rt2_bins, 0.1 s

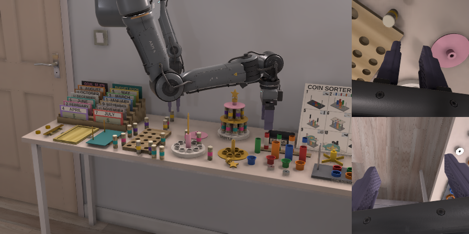R 483 -87 287, 0 0 -100, 0 100 0, 94. L 97 519 127, -1 0 -100, 99 15 -1, 29. Base. Camera 309 -1626 824, -9 94 -32, 100 9 -1

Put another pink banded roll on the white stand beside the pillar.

0 128 128 128 128 128 128 0 119 141 122 128 127 122 176 128 128 128
